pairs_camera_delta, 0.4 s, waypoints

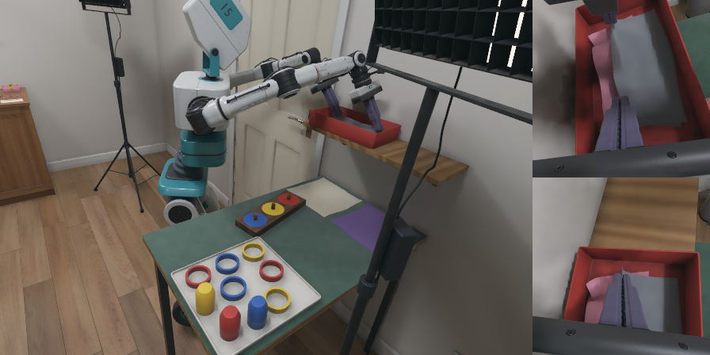R 430 -195 1161, 41 89 21, -75 46 -48, 2. L 305 -273 1282, 47 88 11, -75 46 -47, 2. Base. Camera 723, 8 -87 -48

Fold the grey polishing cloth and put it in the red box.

R: position x=+13 y=+7 z=+14 rotation rx=+1.7 ry=+1.0 rz=-1.4 grip=-1 | L: position x=+13 y=+7 z=+15 rotation rx=+1.4 ry=+0.8 rz=-1.2 grip=-1 | base forward=+0 left=+0 turn_left=+0.0
